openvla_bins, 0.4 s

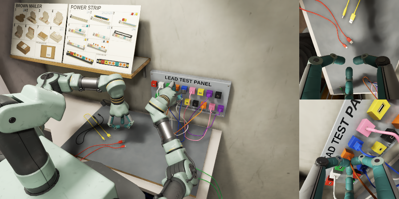R 128 -47 1040, 42 -35 84, -2 92 39, 4, tips 0 -6 131, 10 8 134, -8 6 134. L -133 131 993, 6 82 56, -6 -56 83, 23, tips 0 19 133, 17 -9 133, -17 -10 133. Base. Camera 799, -6 -83 -56

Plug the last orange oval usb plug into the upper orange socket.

128 127 127 128 128 128 29 128 128 128 128 128 128 128 128 128 128 128 128 128 128 128 41 128 128 128 128 128 128 128 128 128 128 128 128
